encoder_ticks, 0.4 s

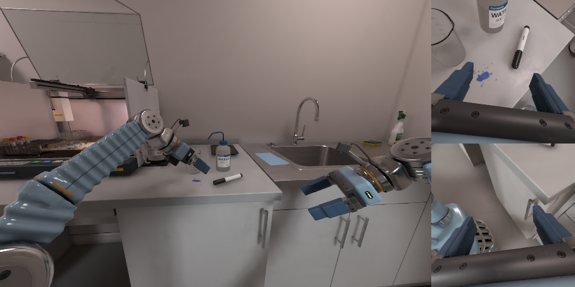R joints -21 -13 -29 84 24 90 105, 385 -290 959, 33 71 -62, 91 -41 1, 94. L joints -21 21 10 55 -1 73 152, 558 24 999, 43 -57 -70, -80 -60 0, 94. Torso joints 249. Camera 65 -8 1203, 97 -7 -25, -7 -100 0
1814,1898,1714,3007,2317,3077,3239,94,1805,2282,2161,2676,2040,2880,3772,94,249

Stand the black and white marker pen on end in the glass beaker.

1814,1898,1714,3007,2317,3077,3239,94,1792,2284,2181,2704,2055,2904,3735,94,249
